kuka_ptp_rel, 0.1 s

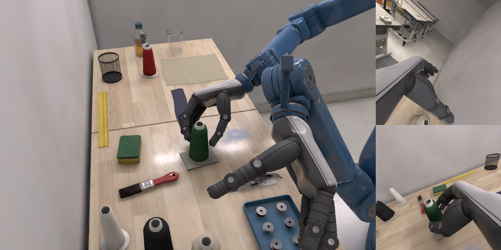R joints 54 -4 -88 92 13 -50 113, 534 473 78, -16 75 -64, 98 20 -1, 52, tips 22 27 177, 30 101 178, 6 100 178, -17 94 173, -39 126 155. L joints -1 12 44 140 -54 -108 122, 257 768 261, 26 89 -38, 96 -19 21, 136, tips 21 15 175, 30 -148 177, 6 -149 178, -18 -150 173, -40 -147 146. Torso joints 449. Camera 204 1043 687, 41 -64 -65, -84 -54 -1

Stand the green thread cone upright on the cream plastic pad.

R: PTP_REL {A1 0.87, A2 0.95, A3 0.34, A4 1.65, A5 0.97, A6 -0.78, A7 -0.06}
R: GRIP(71.5)
R: SET_thumb({thumb_x -0.5, thumb_y -3.1, thumb_z 0.0})
R: SET_index({index_x 0.0, index_y 4.9, index_z 0.0})
R: SET_middle({middle_x 0.0, middle_y 4.0, middle_z 0.0})
R: SET_ring({ring_x 0.0, ring_y 6.1, ring_z 0.0})
R: SET_little({little_x 0.0, little_y 4.2, little_z -1.6})
